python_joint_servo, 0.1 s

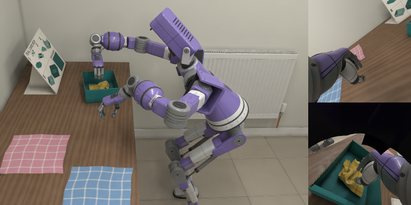R joints 124 45 -79 53 121 -96 -87, 594 -282 91, 1 0 -100, -14 99 0, 21, tips 15 29 124, 21 65 125, 4 65 125, -13 65 122. L joints 147 63 -103 128 59 -71 72, 534 195 132, 14 0 -99, -99 0 -14, 27, tips 15 -26 124, 21 -68 125, 4 -68 126, -13 -68 121. Torso joints 270. Base. Camera 491 1516 1051, -11 -84 -54, -99 10 6
right.servo_j([2.169, 0.782, -1.386, 0.923, 2.104, -1.667, -1.513])
right.gripper.move(0.021)
right.move_thumb(0.015, 0.029, 0.124)
right.move_index(0.021, 0.065, 0.125)
right.move_middle(0.004, 0.065, 0.125)
right.move_ring(-0.013, 0.065, 0.122)
left.servo_j([2.566, 1.093, -1.797, 2.237, 1.026, -1.245, 1.255])
left.gripper.move(0.027)
left.move_thumb(0.015, -0.026, 0.124)
left.move_index(0.021, -0.068, 0.125)
left.move_middle(0.004, -0.068, 0.126)
left.move_ring(-0.013, -0.068, 0.121)
torso.move(0.270)
base.move(0.000, 0.000, 0.000)

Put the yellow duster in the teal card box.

right.servo_j([2.183, 0.779, -1.379, 0.927, 2.104, -1.679, -1.495])
right.move_thumb(0.015, 0.028, 0.125)
right.move_ring(-0.013, 0.065, 0.121)
left.gripper.move(0.026)
left.move_ring(-0.013, -0.067, 0.122)
